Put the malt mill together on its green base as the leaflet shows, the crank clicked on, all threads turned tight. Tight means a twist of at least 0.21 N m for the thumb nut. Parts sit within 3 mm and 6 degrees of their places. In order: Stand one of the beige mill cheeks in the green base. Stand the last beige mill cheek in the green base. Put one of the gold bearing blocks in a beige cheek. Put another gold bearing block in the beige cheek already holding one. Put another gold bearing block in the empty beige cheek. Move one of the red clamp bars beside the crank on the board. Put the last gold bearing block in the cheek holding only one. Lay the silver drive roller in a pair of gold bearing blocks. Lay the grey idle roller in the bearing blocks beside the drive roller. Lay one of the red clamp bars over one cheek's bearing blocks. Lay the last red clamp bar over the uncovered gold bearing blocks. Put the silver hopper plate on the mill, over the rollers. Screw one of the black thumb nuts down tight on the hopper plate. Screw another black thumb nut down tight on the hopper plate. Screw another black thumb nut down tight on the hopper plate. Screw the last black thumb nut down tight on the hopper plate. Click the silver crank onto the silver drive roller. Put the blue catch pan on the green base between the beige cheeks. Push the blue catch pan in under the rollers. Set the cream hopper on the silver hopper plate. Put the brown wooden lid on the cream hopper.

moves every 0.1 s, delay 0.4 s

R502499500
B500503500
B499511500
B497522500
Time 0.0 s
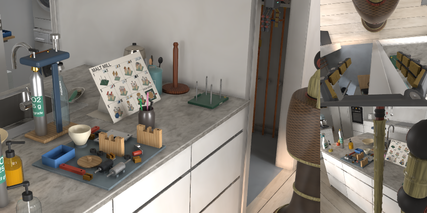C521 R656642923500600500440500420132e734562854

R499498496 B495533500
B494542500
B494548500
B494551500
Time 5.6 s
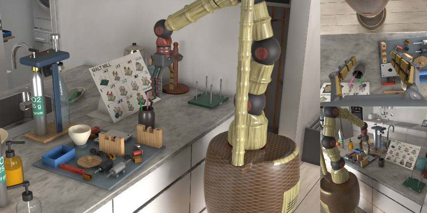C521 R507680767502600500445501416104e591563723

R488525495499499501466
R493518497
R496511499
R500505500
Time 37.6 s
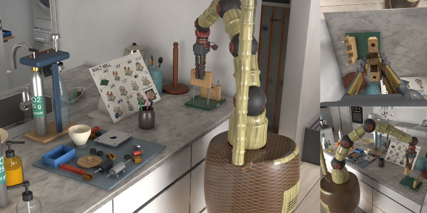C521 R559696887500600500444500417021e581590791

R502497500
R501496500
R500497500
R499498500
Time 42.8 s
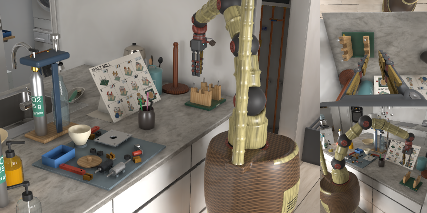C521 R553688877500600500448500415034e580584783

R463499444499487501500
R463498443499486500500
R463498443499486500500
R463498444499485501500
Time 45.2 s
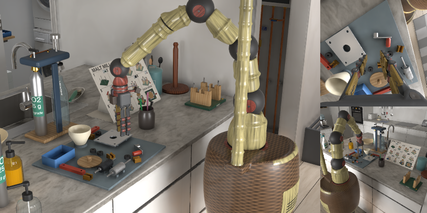C521 R461714741501600501556500417041e545579729

R494512490499498501500
R498507495
R500502498
hold
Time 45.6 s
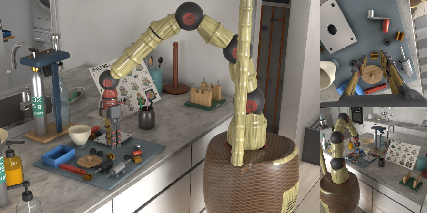C521 R452722728501600501562500421041e535586724

R502499500
hold
hold
hold
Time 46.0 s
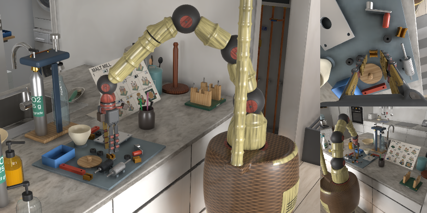C521 R451725726500600500563500422041e532588723

R502499502
hold
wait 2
R502504500
R502511500500501501500
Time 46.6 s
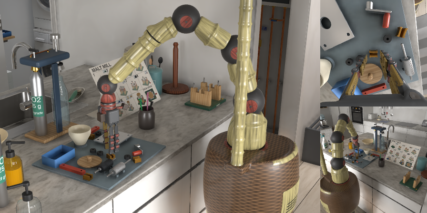C521 R451725726500600500563500422041e532588723

R502515500
R501513500
R501510500
R502506500
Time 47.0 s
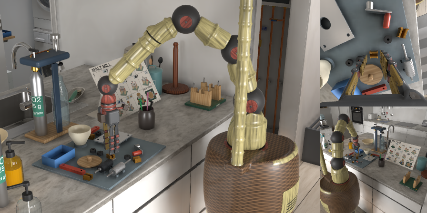C521 R451727726500600500563500422041e531589723

R502502500
hold
hold
R501498500500500500479
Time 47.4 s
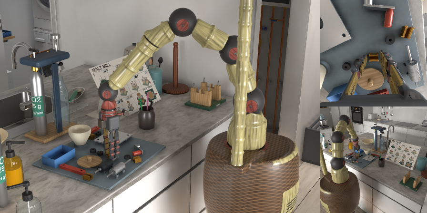C521 R451733726500600500562500422041e529591723

hold
hold
hold
hold
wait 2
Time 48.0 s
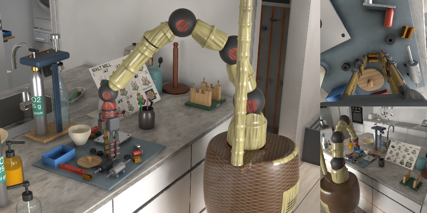C521 R451733726499600500562500422041e528592723

hold
hold
hold
R502495500
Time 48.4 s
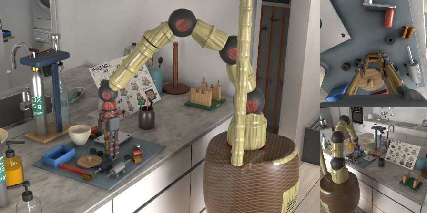C521 R451733726499600500562500422029e528592723

R502488500
R501482500
R501481501
R501483501
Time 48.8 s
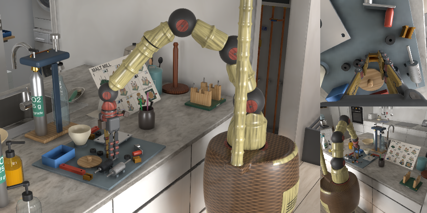C521 R451733726499600500562500422028e528592723

R501487500
R501491500
hold
hold
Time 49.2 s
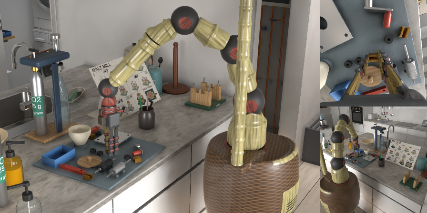C521 R451728726499600500562500422028e531589723

hold
R506491507500501500500
R513483517500502500500
R521476530500504500500
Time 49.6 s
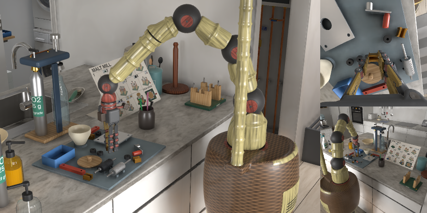C521 R451725726499600500562500422028e532588723

R528473540500505500500
R532471547500506500500
R534470551500507499500
R535470552501509499500
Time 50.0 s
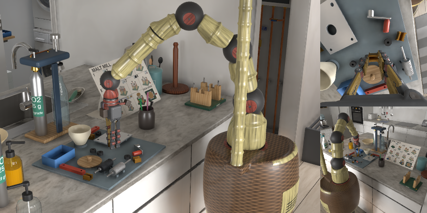C521 R454721731499600500561500420028e535586724

R535469552501509499500
R535469552501510499500
R535469552501510499500
R535469553501511499500
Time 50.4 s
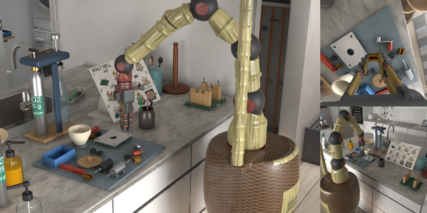C521 R466711748499600499554500416028e549578731

R535469553501512499500
R535472554501512499500
R536476554501512499500
R538484556501513499500
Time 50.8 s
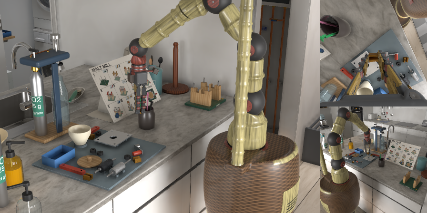C521 R482697773499600499540500408028e562572735

R539491558501514499500
R539497559501514499500
R539500558501514499500
R539501558501514499500
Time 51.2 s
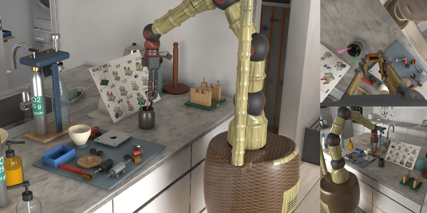C521 R495687793499600499525500403028e571569739

R539502558501514499500
R538502558501514499500
R538502558501514499500
R539502558501514499500
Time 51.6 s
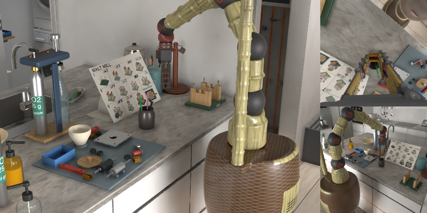C521 R513685821499600499502499400028e573570747

R539503558501513499500
R539503558501513499500
R538502557502513500500
R538502557502512500500
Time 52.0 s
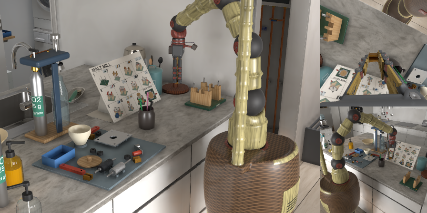C521 R528687845499600499482499402028e574574760

R538502557501511499500
R538502557501510499500
R537503557501510499500
R537503555502509499500
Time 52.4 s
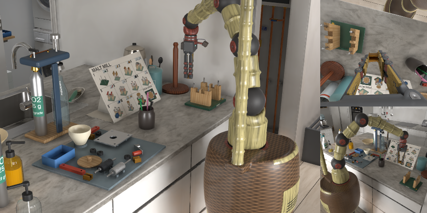C521 R543688867499600499466499406028e576581776

R535506552502508499500
R529517542501506500500
R520528530501504500500
R511532516
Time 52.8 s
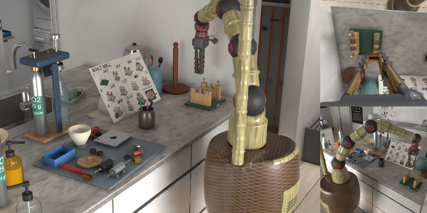C521 R560690895500600499450499413028e580592794

R504528505
R500521499
R500515497
R500507498
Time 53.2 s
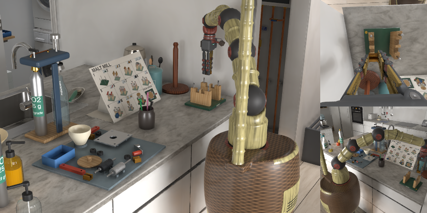C521 R571697911500600499444499417028e585607809

hold
hold
hold
hold
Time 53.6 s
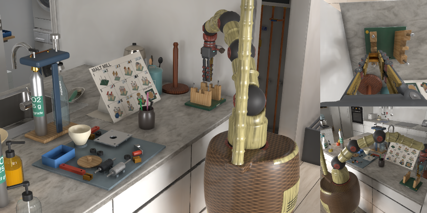C521 R572708912500600500444500417028e585611811

hold
hold
R499497497
R499497496
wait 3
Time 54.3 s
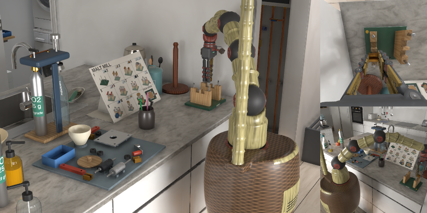C521 R572708913500600500444500417028e585611811

R501498499
R501500498
R501502498
R501503497
R501503498
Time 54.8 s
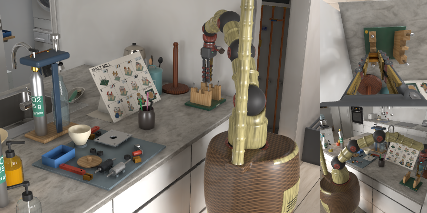C521 R571708912500600500444500417028e585610811

R500503498
R500503498
R500503498
R500503498
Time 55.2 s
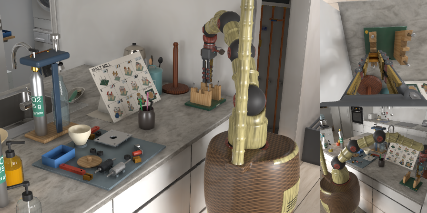C521 R572709912500600500444500417028e585611811

R500503498
R501503498
R501502498
R500502498
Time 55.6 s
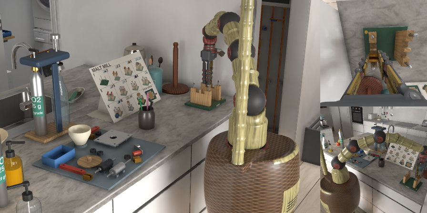C521 R572712912500600500444500417028e585612812

R500503498
R500503499
hold
hold
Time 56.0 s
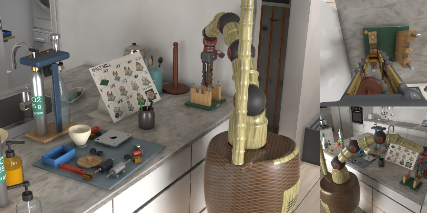C521 R572714912500600500444500417028e585612812

R500498498501500500510
R500498498500500500507
R500498498500500500500
hold
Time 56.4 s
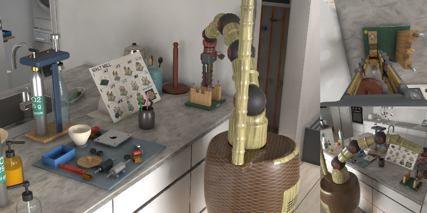C521 R572716912500600500444500417028e585613812

hold
hold
hold
R501490498
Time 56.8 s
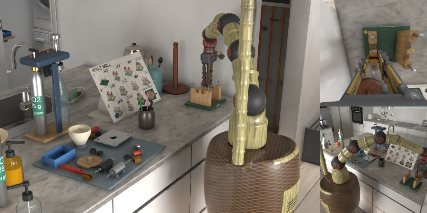C521 R572716912500600500444500417028e585613812

R501479498
R500462498
R499449496
R491446485500501500500
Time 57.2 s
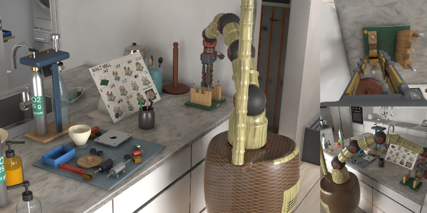C521 R572716912500600500444500417035e584613812

R482454468500503500500
R472469453500505500500
R467484444500507500500
R465495441499508500500
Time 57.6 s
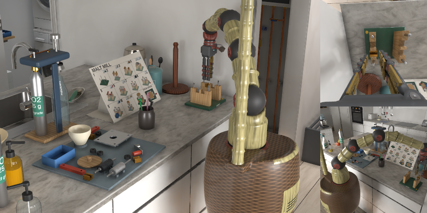C521 R572702912500600501444501417036e585607809

R465498441499508500500
R466498441499509500500
R466497441499509500500
R465496441499510501500
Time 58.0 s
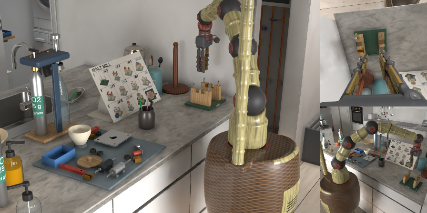C521 R561689894500600502438501421036e581591793

R465497440499511501500
R465497440498511500500
R465497441498511500500
R465497441499512501500
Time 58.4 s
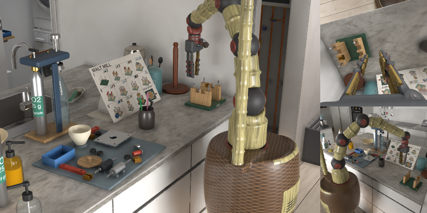C521 R546688869501600502429502430036e578580775

R465497441499512501500
R465496441499512501500
R465497441499513500500
R465499441499513500500
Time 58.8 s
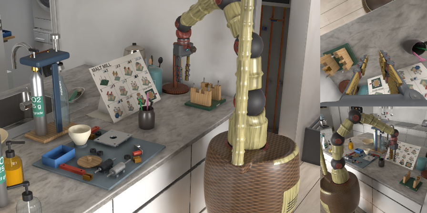C521 R531687844501600501418501442036e575574759

R465501442499513501500
R465506443499513501500
R466511443499513501500
R466514443499512501500
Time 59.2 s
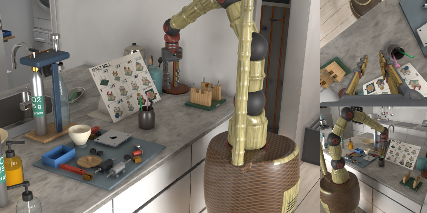C521 R517687819501600502409501458036e575570746

R466515443499512501500
R466515443498513501500
R466515444498513501500
R466515444499512501500
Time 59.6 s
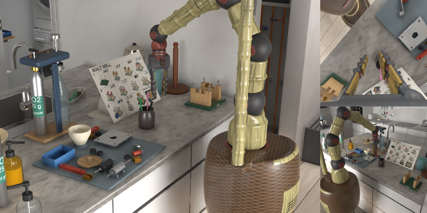C521 R503689798501600502403501474035e574569738

R467515444499512501500
R467515444499512501500
R466515444499512501500
R466515444499511502500
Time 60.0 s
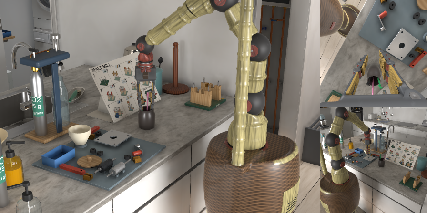C521 R489695773501600501400501492035e567571733

R466515444499511502500
R466514443499511501500
R466514443499510501500
R466515444499509501500
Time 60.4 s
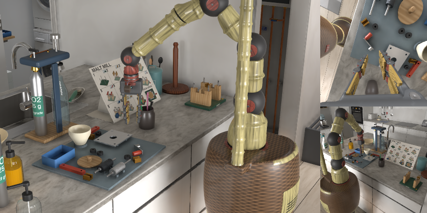C521 R474702749501600501401501510036e556574728

R466515444499509501500
R466515444499508501500
R467515446499508501500
R471514450499507501500
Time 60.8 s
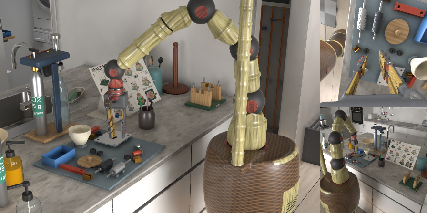C521 R458710722501600502404500528036e544580720

R474511456499505502500
R479510464499504502500
R483510472499503501500
R489510482499502501500
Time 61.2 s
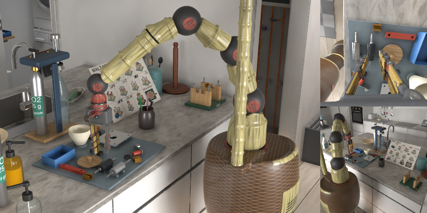C521 R444716698501600501408500539035e530589710

R494510491
R499507497
hold
hold
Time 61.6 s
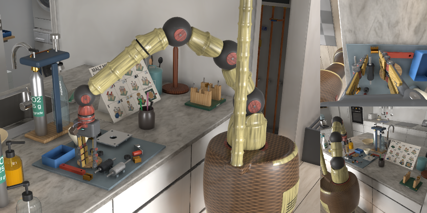C521 R434722682501600501411500545036e522597702

hold
hold
R501499501
R502499502
